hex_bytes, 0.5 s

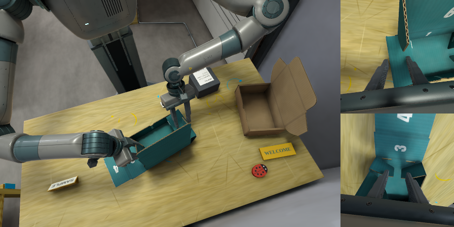R -172 761 177, 28 95 15, -48 1 88, 48. L 18 751 299, 13 91 -38, -88 -8 -48, 50. Base. Camera 836, -5 91 41, 100 5 0

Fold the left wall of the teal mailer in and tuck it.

93382A8267DC82E7B5A0B7B881584A5D36417A79BE800800800
